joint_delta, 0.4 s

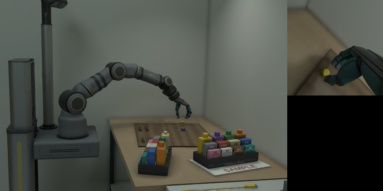R joints -25 52 -4 58 -23 40 44, 655 203 51, -1 0 -100, 99 -12 0, 30, tips 13 17 105, 18 60 105, 3 61 105. Torso joints 517. Base. Camera 70 -1605 470, 19 97 -16, 98 -19 2

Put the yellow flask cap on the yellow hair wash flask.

R499502498504499492504501t500500500i500500500m500500500 B500500500
